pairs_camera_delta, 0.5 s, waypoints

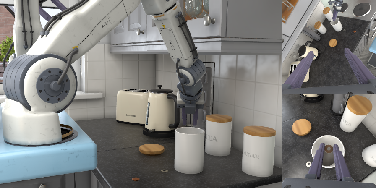R 167 94 1026, 11 65 76, 99 2 -17, 22. L -292 -278 1111, 73 68 6, -43 51 -75, 80. Camera 1310, 1 -99 -14

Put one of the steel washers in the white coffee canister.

R: position x=+1 y=+43 z=+13 rotation rx=-11.4 ry=-0.4 rz=+2.4 grip=-2 | L: position x=+0 y=+0 z=+0
